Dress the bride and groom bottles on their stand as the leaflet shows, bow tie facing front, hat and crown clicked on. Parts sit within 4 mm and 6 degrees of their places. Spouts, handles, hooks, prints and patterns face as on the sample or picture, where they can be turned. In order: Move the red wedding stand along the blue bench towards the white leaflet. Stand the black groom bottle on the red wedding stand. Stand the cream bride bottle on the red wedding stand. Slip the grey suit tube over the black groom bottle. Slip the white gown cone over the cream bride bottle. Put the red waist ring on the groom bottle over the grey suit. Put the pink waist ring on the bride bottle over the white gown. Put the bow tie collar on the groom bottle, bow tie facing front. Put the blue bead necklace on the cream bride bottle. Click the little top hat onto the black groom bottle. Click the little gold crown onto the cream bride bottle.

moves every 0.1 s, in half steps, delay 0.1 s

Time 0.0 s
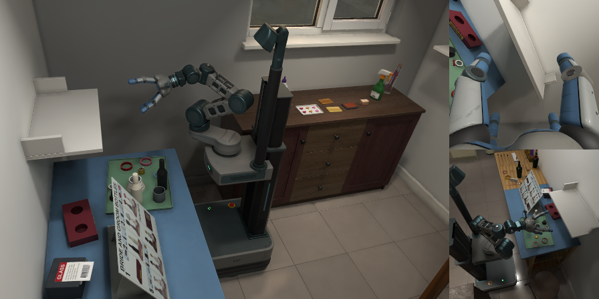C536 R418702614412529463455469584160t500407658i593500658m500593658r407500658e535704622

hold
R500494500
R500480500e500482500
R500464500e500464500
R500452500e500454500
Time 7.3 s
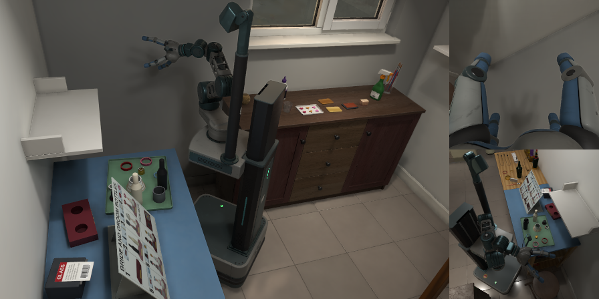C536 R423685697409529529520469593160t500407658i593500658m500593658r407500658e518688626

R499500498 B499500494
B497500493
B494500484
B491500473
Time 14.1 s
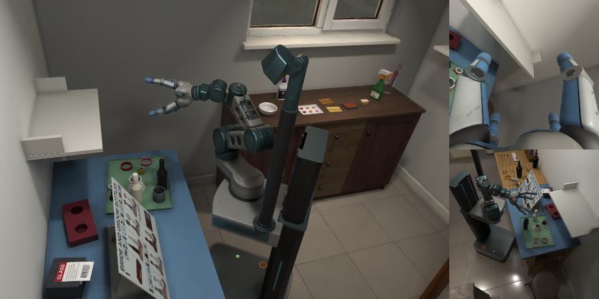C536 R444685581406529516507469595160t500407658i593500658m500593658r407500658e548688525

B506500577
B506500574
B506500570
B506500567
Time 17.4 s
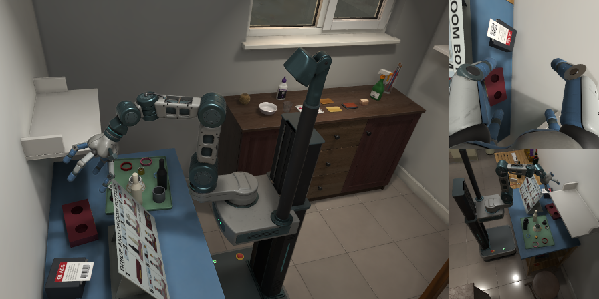C536 R395713488447577465417462540145t500417657i581500658m500581658r419500658e499658520

R454566484524478485500
R459570493524478485500i501500500m500501500r499500500
R468576502524476487500
R477580503524474487500
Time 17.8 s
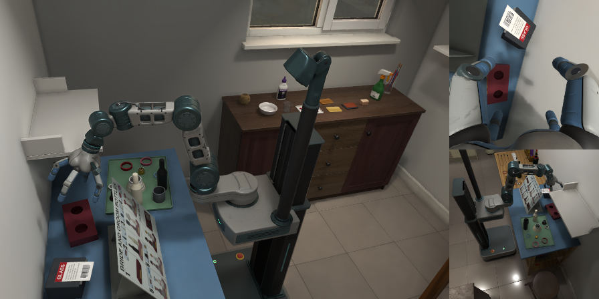C536 R385728485463589474407468520148t500416657i583500657m500583657r417500657e478661516

R485584510522472488500
R488586515522472488500
R494590519522472488500
R496590520522472488500
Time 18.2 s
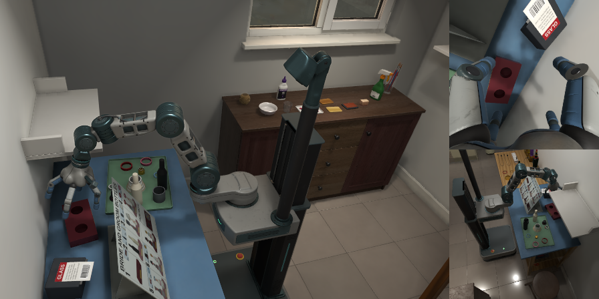C536 R381746487477596483403475495149t500416657i584500657m500584657r416500657e465667513

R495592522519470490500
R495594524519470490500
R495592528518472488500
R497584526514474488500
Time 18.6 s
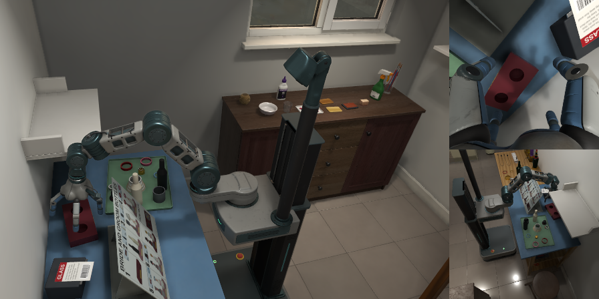C536 R381766492488599493405486471149t500416657i584500657m500584657r416500657e454675510

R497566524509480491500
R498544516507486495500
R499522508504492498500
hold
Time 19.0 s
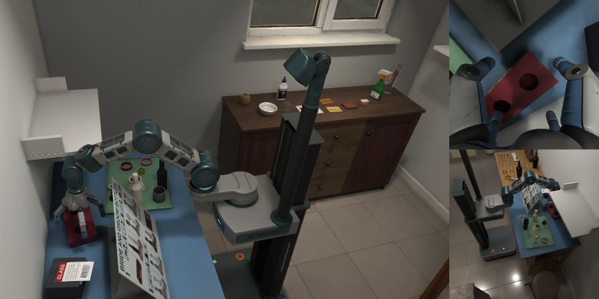C536 R380780496496600500411496455149t500416657i584500657m500584657r416500657e447684510

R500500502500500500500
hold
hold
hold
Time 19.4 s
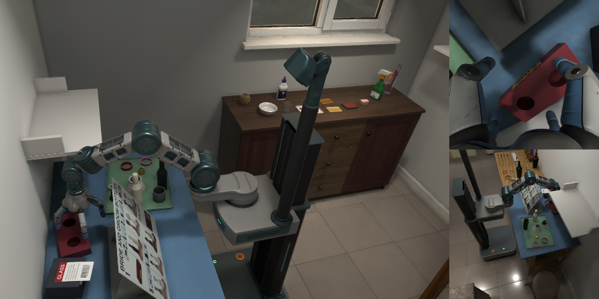C536 R380781497496600500411497454149t500416657i584500657m500584657r416500657e446684510

R495500493t500506500i493500500m500493500r507500500
R490502487498500502500t500512500i487500500m500487500r513500500
R488504484t500512500i487500500m500487500r513500500
R488504486498500504500t500512500i487500500m500487500r513500500
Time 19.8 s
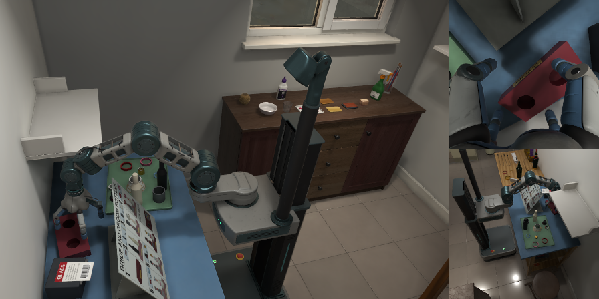C536 R379781495496600500411496454136t500422658i578500657m500578657r422500657e446685509

R488504484498500504500t500505501i492500501m500492501r508500501
R488502484498500504500t500516500i476500500m500476500r524500500
R488502484498500502500t500505500i492500500m500492500r508500500
R488502486498500502500t500517498i476500497m500476497r524500497
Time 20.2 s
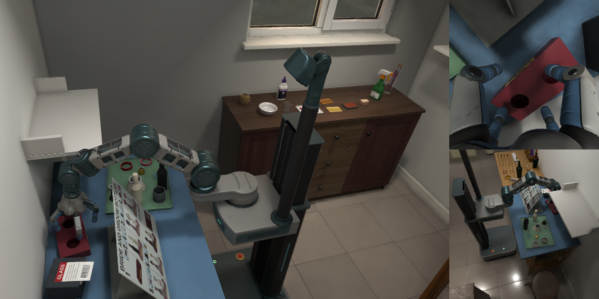C536 R376782492494600498411493454108t500436658i562500658m500562658r438500658e445687508

R488504484498500504500t500494500i510500500m500510500r490500500
R488504484498500504500i512500500m500512500r488500500
R488502484498500504500t500490500
R490504487498500502500
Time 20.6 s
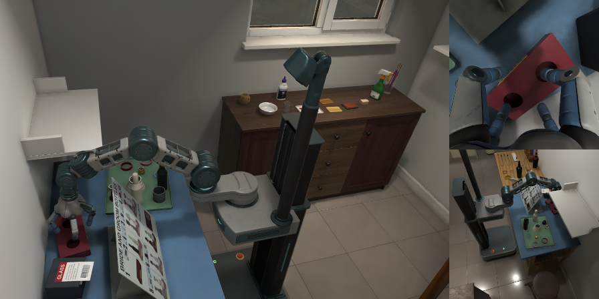C536 R374783489492600497411491455101t500438658i558500658m500558658r442500658e443689507

hold
hold
hold
R498510500
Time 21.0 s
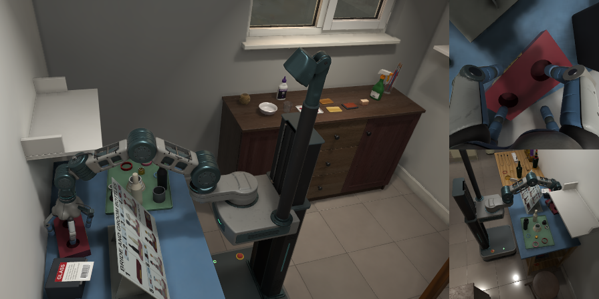C536 R372783487491599496411490455110t500435657i565500657m500565657r435500657e443691506

R498522500500500498500
R498528500500500496500
R500528500500500496500
R500528498502500496500
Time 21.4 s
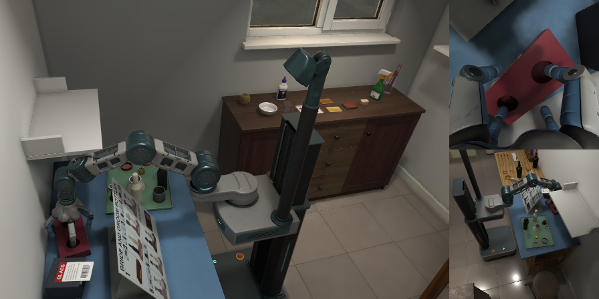C536 R372787487492600496411491455110t500435657i565500657m500565657r435500657e441693506

R500526498
R500516498
hold
hold
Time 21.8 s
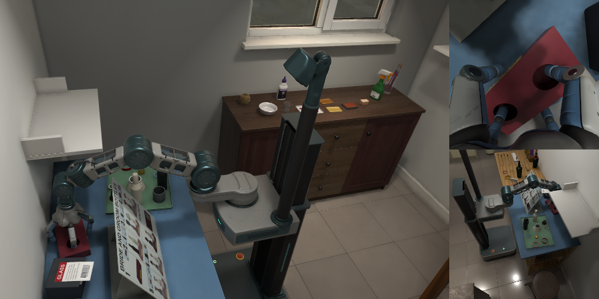C536 R372792487494600497411493455110t500435657i565500657m500565657r435500657e440697505

Rt500505500i495500500m500495500r505500500
hold
Rt500505500i495500500m500495500r505500500
Rt500501500i495500500m500499500r505500500
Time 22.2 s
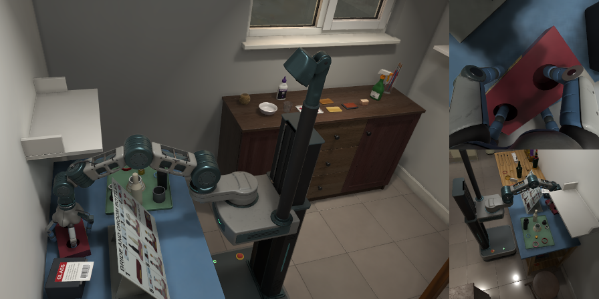C536 R372792487494600497411493455104t500438657i561500657m500562657r439500657e440697505

Ri495500500m500501500r505500500
Ri495500500r505500500
Ri495500500r505500500
Ri495500500r505500500
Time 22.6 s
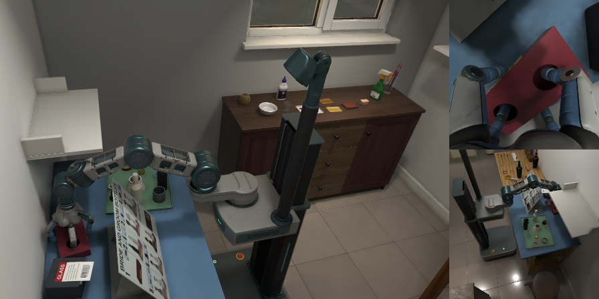C536 R372792487494600497411493455105t500438657i556500658m500563657r444500658e440697505

Ri495500500r505500500
Ri495500500r505500500
Ri495500500r505500500
Ri495500500r505500500
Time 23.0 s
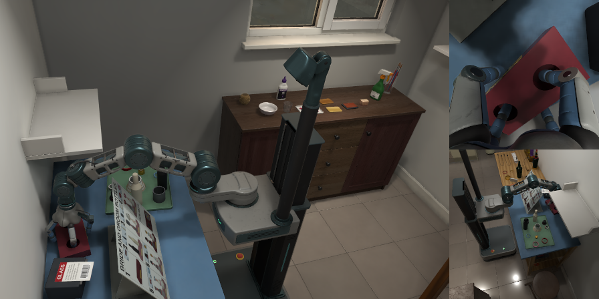C536 R372792487494600497411493455105t500438657i550500658m500563657r450500658e440697505

Ri495500500r505500500
Ri495500500r505500500
Ri495500500r505500500
Ri495500500r505500500
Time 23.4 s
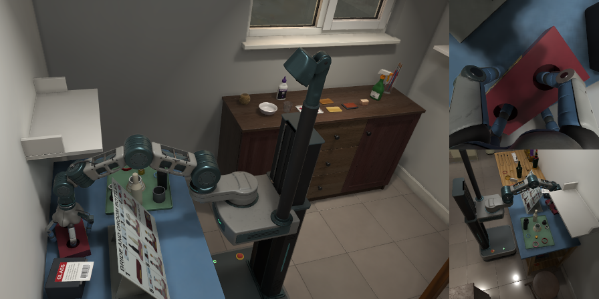C536 R372792487494600497411493455105t500438657i544500658m500563657r456500658e440697505

Ri495500500r505500500
Ri495500500r505500500
Ri495500500r505500500
Ri495500500r505500500
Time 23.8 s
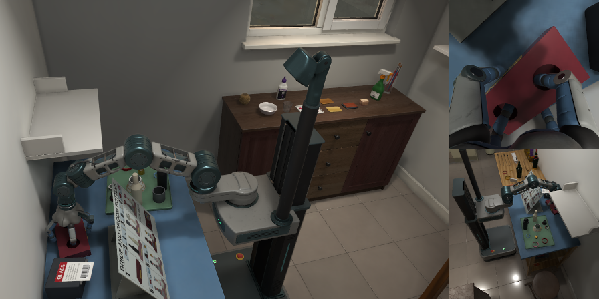C536 R372792487494600497411493455105t500438657i538500658m500563657r462500658e440697505

Ri495500500r501500500
Rt500513499i483500494m500481499r517500494
Rt500526496i466500484m500461493r534500484
Rt500536491i455500472m500448483r547500472
Rm500449484
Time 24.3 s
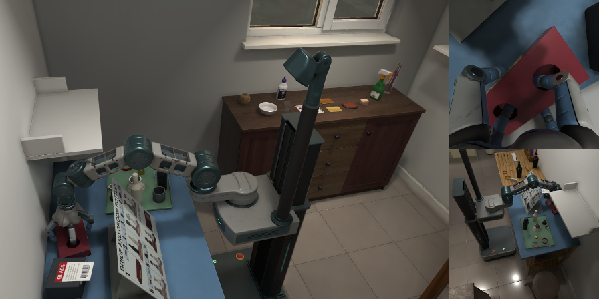C536 R372792487494600497411493455100t500441657i535500657m500560658r464500657e440697505

Ri456500473r545500473
Rt500534492
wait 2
R502488502
R504474502500500502500
R506450503
R508426501497500506500
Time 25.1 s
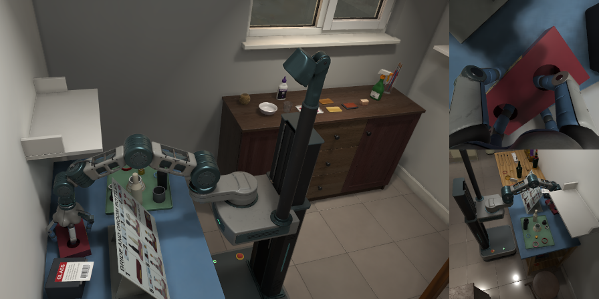C536 R372792487494600497411493455099t500441657i535500657m500560658r465500657e440696505

R512396501497500508500
R514386502497500510500
R516384498497502510500
R519390496497502508500
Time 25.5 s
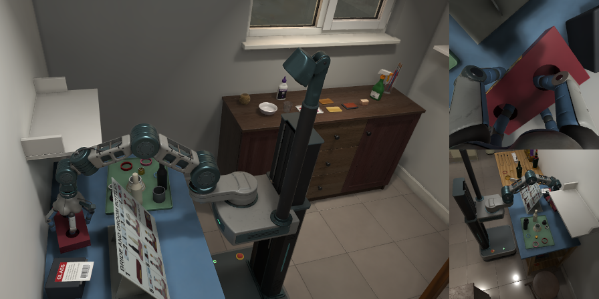C536 R374774487489599495412488455099t500441657i535500657m500560658r465500657e447684507

R519390492497500510500
R521390490497500510500
R524390489497500508500
R524392487497502508500
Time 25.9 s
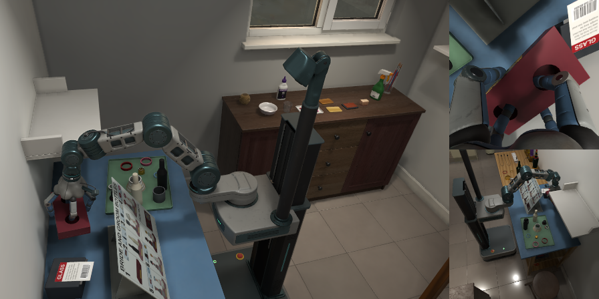C536 R378754486482598493412481456099t500441657i535500657m500560658r465500657e458673509

R530394487497502508500
R538394488497500508500
R545398491497500508500
R553404494
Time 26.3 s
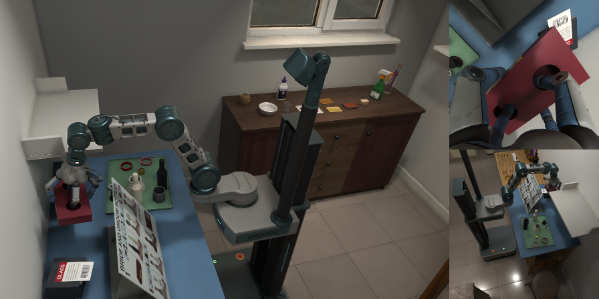C536 R384733483478597491413476457099t500441657i535500657m500560658r465500657e468666509

R566416502500502504500
R576426507
R585440512500502500500
R583448514500502498500
